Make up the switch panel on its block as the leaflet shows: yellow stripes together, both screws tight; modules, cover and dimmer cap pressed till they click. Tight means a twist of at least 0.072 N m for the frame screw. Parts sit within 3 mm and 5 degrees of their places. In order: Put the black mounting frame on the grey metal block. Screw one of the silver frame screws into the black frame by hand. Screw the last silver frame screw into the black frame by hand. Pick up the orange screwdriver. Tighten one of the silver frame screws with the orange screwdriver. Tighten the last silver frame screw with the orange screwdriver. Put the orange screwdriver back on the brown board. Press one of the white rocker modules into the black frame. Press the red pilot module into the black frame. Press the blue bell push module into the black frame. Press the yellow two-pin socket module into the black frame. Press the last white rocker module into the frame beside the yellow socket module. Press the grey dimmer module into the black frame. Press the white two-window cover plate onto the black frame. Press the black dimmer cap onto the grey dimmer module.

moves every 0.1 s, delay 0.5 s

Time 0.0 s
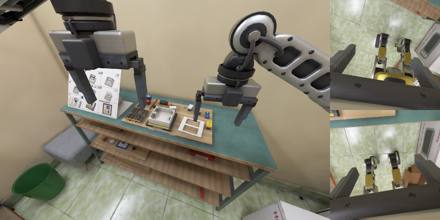C538 R541560311500600500599500484110e600535283 L476536300500600500599500484110e409508298

hold
B500500503
B500500509
B500500519
B500500529
R499500500 L499500500 B500500538
B500500545
B500500553
B500500560
R499500500 B500500566
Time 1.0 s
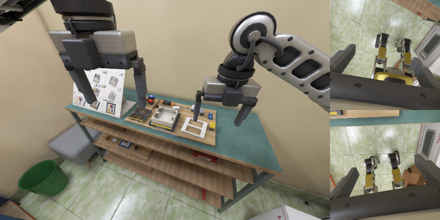C538 R541560311500600500599500483110e600535283 L476536300500600500599500484110e409508298

B500500571
B500500576
L499500500 B500500579
B500500580
B500500581
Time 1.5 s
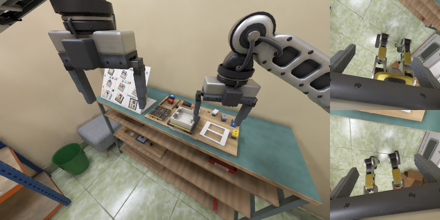C538 R540560311500600500599500484110e599535283 L476536300500600500599500484110e409508298

B500500580
B500500579
B500500576
B500500572
B500500567
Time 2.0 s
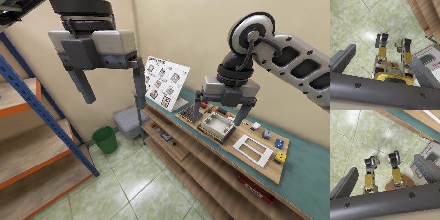C538 R540560311500600500599500484110e599535283 L475536300500600500599500484110e408508298

B500500561
B500500555
B500500547
L501500500 B500500539
R501500500 B500500530
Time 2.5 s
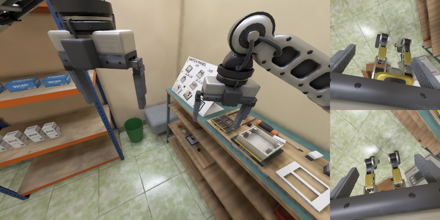C538 R540560311500600500599500483110e599535283 L475536300500600500599500484110e409508298

B500500521
B500500512
R501500500 L501500500 B503500504
B513500500
B528500499
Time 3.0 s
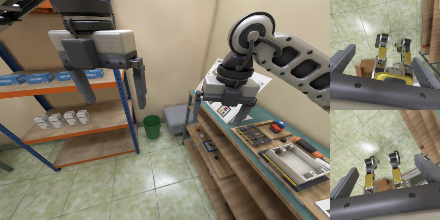C538 R540560311500600500599500484110e600535283 L476536300500600500599500484110e409508298

B542500500
B552500500
B556500500
R500500500 B556500500
B550500500
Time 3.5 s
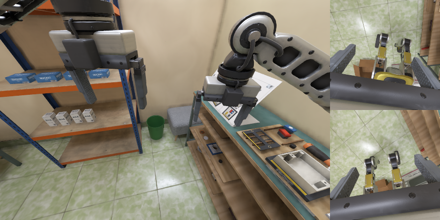C538 R541559311500600500599500484110e600535284 L476536300500600500599500484110e409508299

B539500500
B525500500
hold
B500500496
B498500488
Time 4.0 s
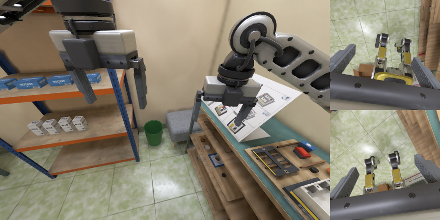C538 R541560311500600500599500483110e600535283 L476536300500600500599500484110e409508297

B500500479
R501501501 B501500471
B501500463
B500500456
R501500500 L501500500 B500500449
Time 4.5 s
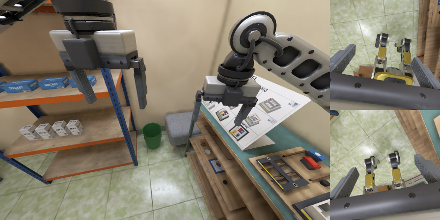C538 R541559311500600500599500484110e600535283 L476536300500600500599500484110e409508298

B500500442
B500500436
B500500431
B500500427
B500500423
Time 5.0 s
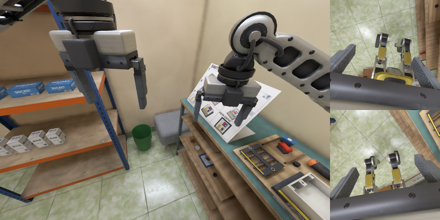C538 R541560311500600500599500483110e600535283 L476536300500600500599500484110e409508298

B500500421
B500500419
R500500499 B500500418
B500500418
B500500419
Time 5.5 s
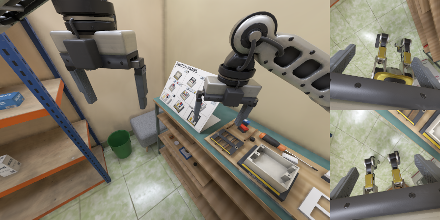C538 R541560311500600500599500483110e600535283 L476536300500600500599500484110e409508298

B500500421
B500500424
B500500428
B500500433
B500500438
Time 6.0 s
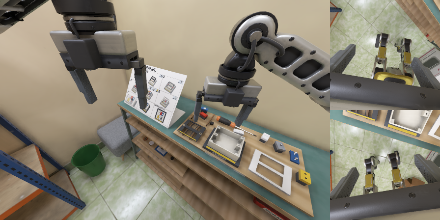C538 R541560311500600500599500483110e600535283 L476536300500600500599500484110e409508298

B500500443
B500500450
B500500457
B500500465
R499500501 B500500473
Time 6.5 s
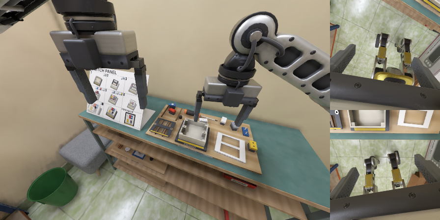C538 R541560311500600500599500484110e600535283 L476536300500600500599500484110e409508298

B500500481
L499500500 B500500489
B504500496
B515500500
B530500501
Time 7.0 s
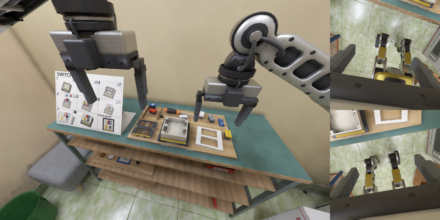C538 R541560311500600500599500483110e600535283 L476536300500600500599500484110e409508298

B542500500
R500501502 B546500500
B539500500
B525500500
hold
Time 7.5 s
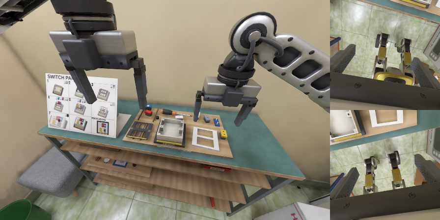C538 R541559311500600500599500484110e600535284 L476536300500600500599500484110e409508298

hold
hold
hold
hold
hold
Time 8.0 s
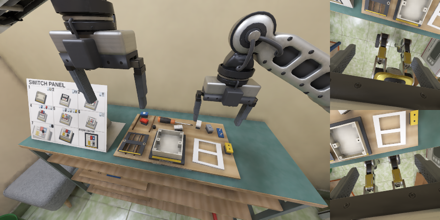C538 R541560311500600500599500483110e600535283 L476536300500600500599500484110e409508297

hold
R500502500 L500502500
R500507500e500507500 L500507500e500507500
R500515500e500516500 L500515500e500516500
R500522500e500522500 L500522500e500522500
R500525500e500523500 L500525500e499523500
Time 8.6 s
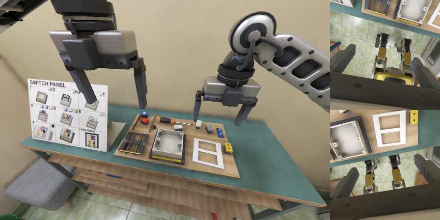C538 R541560311500600500599500484110e600535283 L476536300500600500599500484110e409508298

R500525500e501523499 L500525500e499523500
R500521500e500521500 L500521500e500521500
R500514500e499517501 L500514500e501517500
L500506500
R500501500 L500501500
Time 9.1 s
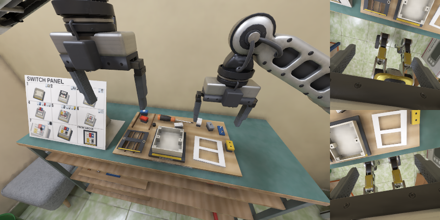C538 R541560311500600500599500484110e600537283 L476536300500600500599500484110e409510298

hold
hold
hold
R505499493500502500500e508494494 L498507507500495500460e495500496
R512497485500504500500e517488487 L495514514500489500460e491499492
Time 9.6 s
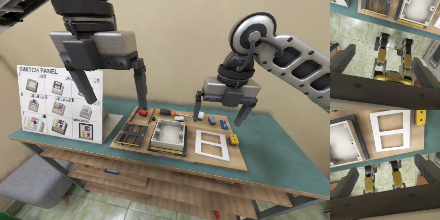C538 R541559311500600500599500483110e600535283 L476536300500600500599500484110e409508298

R519495477500508500500e525483479 L492521522500481500460e488498490
R524494471500512500500e530479471 L491526528500474500460e489502493
R527494467500515500500e532475463 L490529531500469500471e491508497
R527495466500515500500e531474458 L490530530500467500500
R525498468499513500500e526483460 L491530527501465500500
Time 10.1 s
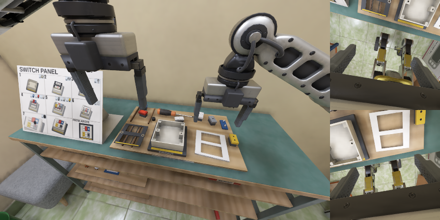C538 R542559309500600500598500482110e603532280 L475538302500600500599500489080e407508296

R521502473499511500500e520496468 L492532524501465500500
R514507483499507500500e513503479 L493534522501465500500
R507509491499504500500 L494536519500466500500
R503506497 L495539515500466500500
L496541512500467500500e498519504
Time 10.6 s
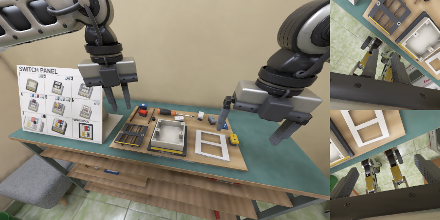C538 R555556292500600501591500459110e619521261 L470553317500600499591500541026e403512295

R500501500 L497540507501471500500
L498536504501477500500
L499527502500486500500
L500518501500493500500
L500509500
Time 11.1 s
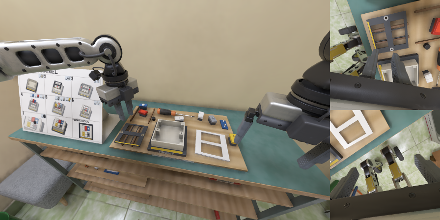C538 R561559286500600500587500450110e623522255 L467572328500600499547501588026e402520297

hold
hold
L501509501
L501519502
L500522502
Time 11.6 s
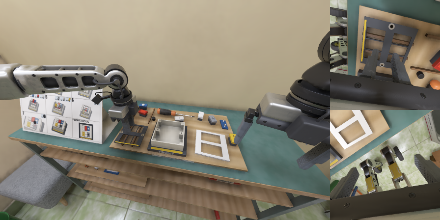C538 R561560286500600500587500450110e623522255 L466588329500600500518500598026e402525298

L500518501
L500512500
L500506500
L500503500
hold
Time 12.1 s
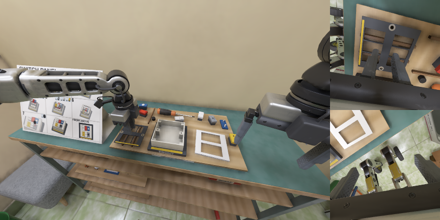C538 R561560286500600500587500450110e623522255 L466593330500600500518500598026e402528298

hold
L500500500500500500474
hold
hold
hold
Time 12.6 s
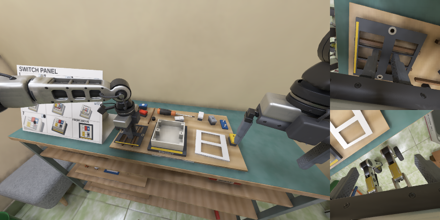C538 R561560286500600500587500450110e623522255 L466598330500600500518500598026e403529299

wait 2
L501489500
L504478499
L515470498
L528468497e521482512
L541473496
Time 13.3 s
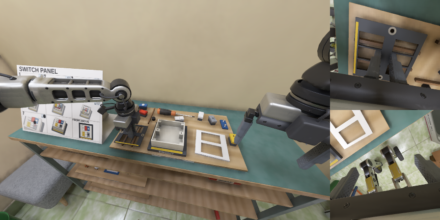C538 R561560286500600500587500450110e623522255 L466598330500600500518500598017e402529299

L550482495
R500500500 L554490494
L553496494
L548502494
L540506495
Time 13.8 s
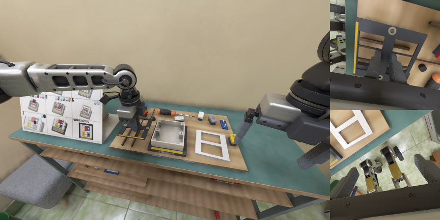C538 R561560286500600500587500450110e623522255 L478584329500600500518500598017e410522303

L524511498
L510513500e509502502
L502509500e504502501
hold
hold
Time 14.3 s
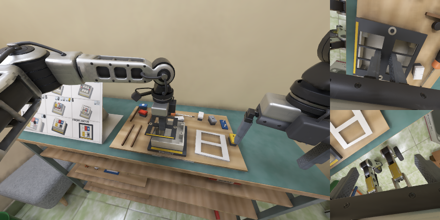C538 R561560286500600500587500450110e623522255 L504582326499600500518501598017e434521312

L500500500
hold
hold
L500503501
L500505502
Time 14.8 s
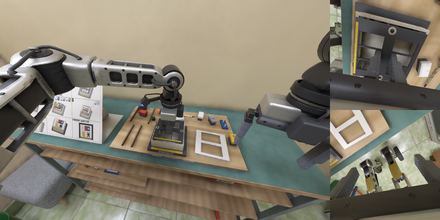C538 R561560286500600500587500450110e623522255 L507586326500600500518500598017e436522313

L500507502500499501500
L500506501
L500505500501500500500
L500504500
hold
L500501500
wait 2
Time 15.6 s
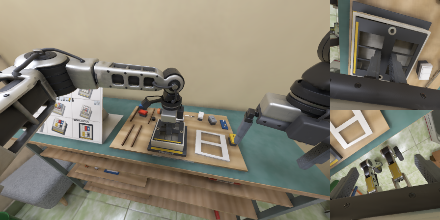C538 R561560286500600500587500450110e623522255 L507589326499600500517500598017e437524313

R502502509500500500460 L500500500500500500515
R505504520500499500460 L500498500500500500511
R507507531500499500460 L500490500
R509509539501499500460 L498481500
R511510545501498500463 L492472498
R511511548500497500500 L484466495
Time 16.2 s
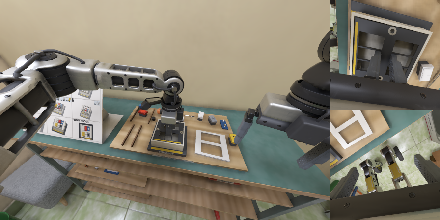C538 R561560286500600500587500450104e623523255 L507589326499600501518499598017e437524313

R511511549500497500500 L472469491
R512512549501497500500e486503520 L461476489499500500500
R512514549501497500500e485500519 L455483487
R511516548501497500500e483502520 L453489486
R510521544501497499500e482507520 L452493485
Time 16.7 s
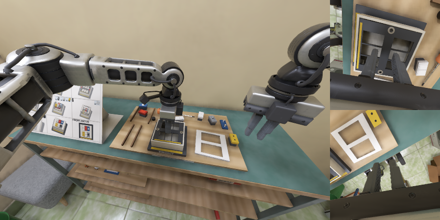C538 R566564306500600499588500453018e619526263 L504580325500600501518499598028e433519311

R509528539e483512518 L451494485e455501472
R507532528501498500500 L451495485
R504531517 L452495486
R502525508 L452496486
R500517503 L453497486
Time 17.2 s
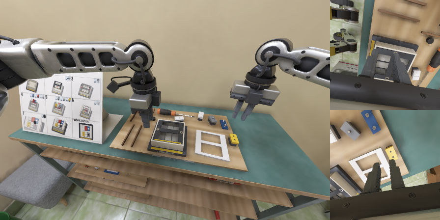C538 R572572332499600499591500458018e610528274 L482569319500600501518499598028e410516301

R500509501 L458500487
R500503500 L466504489
L477507493
L487509496
L494506499
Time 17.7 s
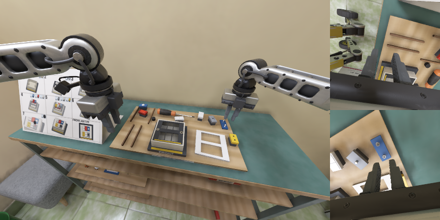C538 R574587342500600499592500460018e606535278 L456567311500600501518499598028e388522282

L498502500
hold
hold
R500507501
R500514501
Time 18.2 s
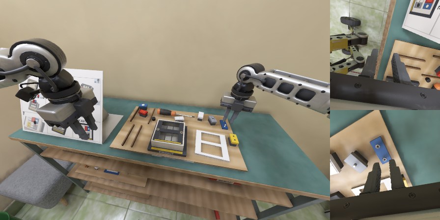C538 R574589343500600500592500460018e606535278 L443570307500600500518500598028e381527272

R499516500
R499513500
R500509500
R500506500
R500503500
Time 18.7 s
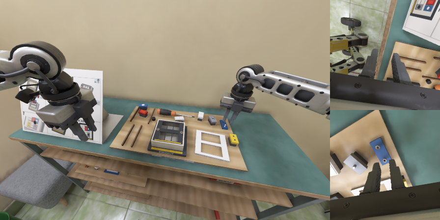C538 R574592343500600500592500460018e606537278 L442570307499600500518500598028e381527272

hold
hold
R500500500500500500482
hold
hold
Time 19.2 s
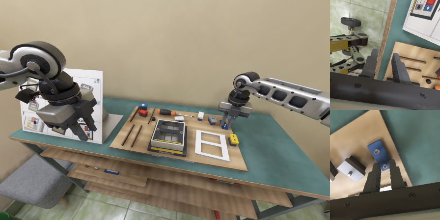C538 R574596343500600500592500460018e606539278 L442570307499600500518500598028e381527272

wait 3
R500489500
R499478500500499500500
R490469498500495500500
R477466496500490500500
R463472493500486499500
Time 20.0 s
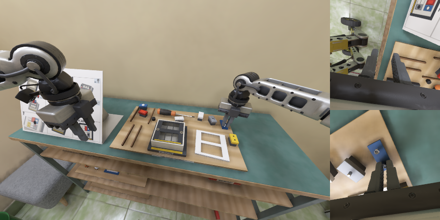C538 R574596343500600500592500460008e606539278 L442570307499600500518500598028e381527272

R453482491500483499500
R450490491500482500500
R451495491499481501500
R452497492499481501500
R453497492500481500500
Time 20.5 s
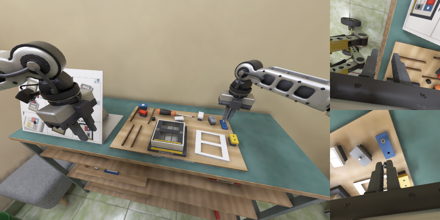C538 R567582342500600500595500469008e603532280 L442570307499600500518500598028e381527272

R454497492500481500500
R454498491500481500500
R453498491500482500500
R452497491500482501500
R450498491500482501500
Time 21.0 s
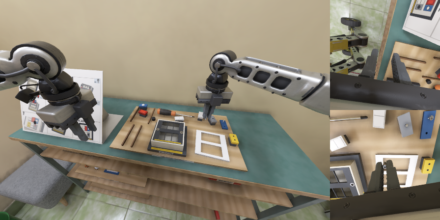C538 R541578337500600500600500504008e591531288 L442570307499600500518500598028e381527272

R449500491501482500500
R453503492501485500500
R461507493500489500500
R476512496500493501500
R489514498500496501500
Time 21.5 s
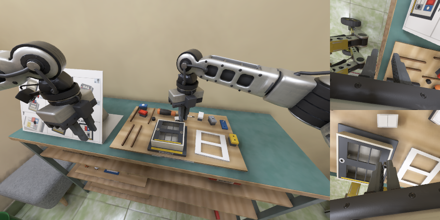C538 R515577332500600499592500539008e573530294 L442570307499600500518500598028e381527272

R498509500
R500503500
hold
hold
hold
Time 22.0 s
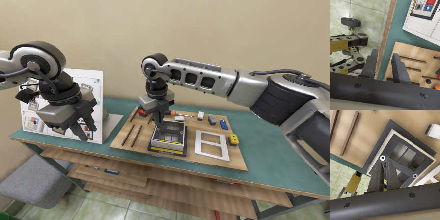C538 R495580328500600500582500558008e559532296 L443570307499600500518500598028e381527272

R500501500
R500503500500500499500
R500505500
R500505500
R500506500
R500506500
R500506500
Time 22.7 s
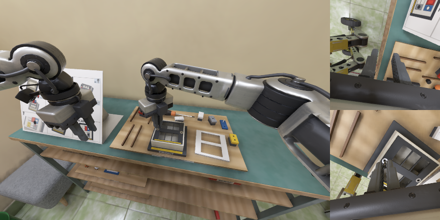C538 R495582328500600500581500558008e559532296 L442570307499600500518500598028e381527272

R500504500
R500502500
hold
hold
hold
